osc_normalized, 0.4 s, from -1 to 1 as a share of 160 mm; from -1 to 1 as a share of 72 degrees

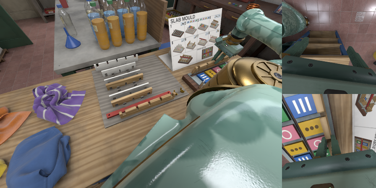R 160 -738 926, 11 -5 -99, 92 -38 12, 14. L 204 578 1013, 1 0 -100, 58 82 1, 110. Base. Head -48 54. Camera 136 -54 1311, 39 -44 -81, -74 -67 0

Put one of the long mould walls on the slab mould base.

[-0.009, 0.003, -0.106, 0.005, -0.005, 0.000, 1.00, 0.000, 0.000, 0.000, 0.000, 0.000, 0.000, -1.00, 0.000, 0.000, 0.000, 0.000, 0.000]
